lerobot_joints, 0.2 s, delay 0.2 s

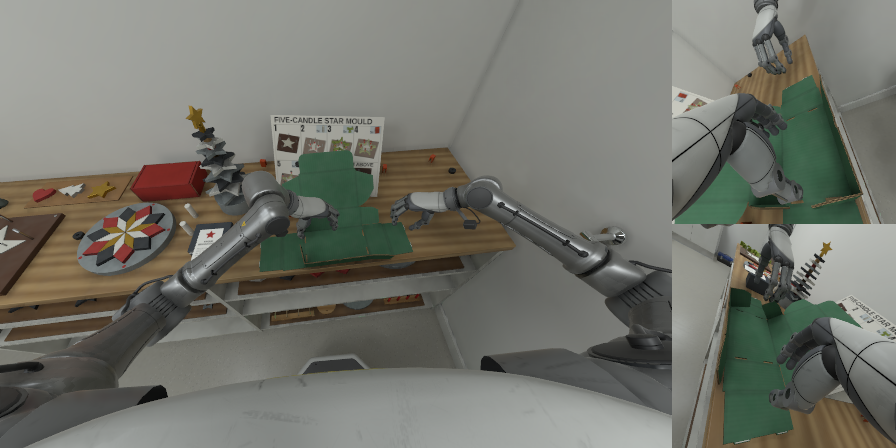R joints 17 60 -27 116 89 -51 -33, 537 -256 115, 4 24 -97, 41 88 23, 40, tips 14 23 134, 25 78 135, 6 79 135, -11 79 132. L joints 29 26 -41 122 45 -81 -3, 518 18 132, 3 -1 -100, -36 93 -2, 83, tips 11 -1 134, 25 -101 135, 7 -101 135, -11 -102 131. Torso joints 842. Base. Head -4 53. Camera 128 -7 691, 59 -4 -80, -8 -100 0
{"right_j1.pos": 17.0, "right_j2.pos": 60.4, "right_j3.pos": -27.4, "right_j4.pos": 115.9, "right_j5.pos": 89.0, "right_j6.pos": -50.8, "right_j7.pos": -32.7, "right_grip.pos": 38, "right_thumb_x.pos": 14.0, "right_thumb_y.pos": 22.7, "right_thumb_z.pos": 134.3, "right_index_x.pos": 25.0, "right_index_y.pos": 78.5, "right_index_z.pos": 135.3, "right_middle_x.pos": 6.1, "right_middle_y.pos": 78.9, "right_middle_z.pos": 134.9, "right_ring_x.pos": -11.0, "right_ring_y.pos": 79.0, "right_ring_z.pos": 131.6, "left_j1.pos": 28.9, "left_j2.pos": 25.8, "left_j3.pos": -40.6, "left_j4.pos": 122.3, "left_j5.pos": 45.4, "left_j6.pos": -80.7, "left_j7.pos": -2.8, "left_grip.pos": 80, "left_thumb_x.pos": 10.6, "left_thumb_y.pos": -1.4, "left_thumb_z.pos": 133.6, "left_index_x.pos": 25.0, "left_index_y.pos": -100.6, "left_index_z.pos": 135.2, "left_middle_x.pos": 6.6, "left_middle_y.pos": -100.7, "left_middle_z.pos": 135.1, "left_ring_x.pos": -11.1, "left_ring_y.pos": -101.8, "left_ring_z.pos": 131.1, "t1.pos": 841.5, "forward.pos": 0.0, "left.pos": 0.0, "turn_left.pos": 0.0, "pan.pos": -4.3, "tilt.pos": 53.4}

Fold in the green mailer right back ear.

{"right_j1.pos": 21.1, "right_j2.pos": 60.4, "right_j3.pos": -25.6, "right_j4.pos": 102.5, "right_j5.pos": 99.0, "right_j6.pos": -57.2, "right_j7.pos": -45.4, "right_grip.pos": 38, "right_thumb_x.pos": 13.6, "right_thumb_y.pos": 22.6, "right_thumb_z.pos": 134.2, "right_index_x.pos": 25.0, "right_index_y.pos": 78.3, "right_index_z.pos": 135.3, "right_middle_x.pos": 6.1, "right_middle_y.pos": 79.0, "right_middle_z.pos": 134.8, "right_ring_x.pos": -11.0, "right_ring_y.pos": 79.1, "right_ring_z.pos": 131.5, "left_j1.pos": 33.7, "left_j2.pos": 24.4, "left_j3.pos": -44.0, "left_j4.pos": 112.8, "left_j5.pos": 55.3, "left_j6.pos": -77.2, "left_j7.pos": -16.7, "left_grip.pos": 80, "left_thumb_x.pos": 10.3, "left_thumb_y.pos": -1.5, "left_thumb_z.pos": 133.4, "left_index_x.pos": 25.0, "left_index_y.pos": -100.6, "left_index_z.pos": 135.2, "left_middle_x.pos": 6.6, "left_middle_y.pos": -101.1, "left_middle_z.pos": 135.0, "left_ring_x.pos": -11.1, "left_ring_y.pos": -101.6, "left_ring_z.pos": 131.1, "t1.pos": 841.4, "forward.pos": 0.0, "left.pos": 0.0, "turn_left.pos": 0.0, "pan.pos": -4.2, "tilt.pos": 53.3}
